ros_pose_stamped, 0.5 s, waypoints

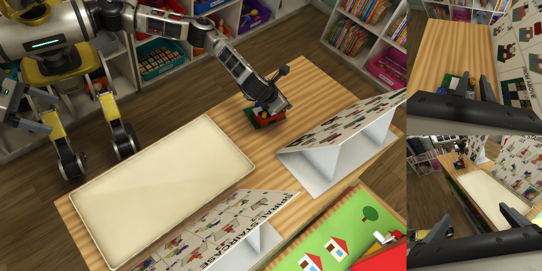R 362 -43 238, 31 76 -57, 95 -25 19, 110. L 504 650 95, 1 72 -69, 100 -2 0, 25. Camera 973 78 902, -48 27 -83, 44 90 4
right_pose: {position: {x: 0.3625, y: -0.0428, z: 0.2382}, orientation: {x: -0.675, y: -0.576, z: -0.410, w: 0.211}}
right_gripper: {position: 0.1100}
left_pose: {position: {x: 0.5041, y: 0.6505, z: 0.0954}, orientation: {x: -0.658, y: -0.643, z: -0.279, w: 0.275}}
left_gripper: {position: 0.0252}

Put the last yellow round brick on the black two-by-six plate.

right_pose: {position: {x: 0.3623, y: -0.0429, z: 0.2385}, orientation: {x: -0.675, y: -0.576, z: -0.410, w: 0.211}}
left_pose: {position: {x: 0.4576, y: 0.6265, z: 0.1480}, orientation: {x: -0.733, y: -0.558, z: -0.310, w: 0.234}}
left_gripper: {position: 0.1071}
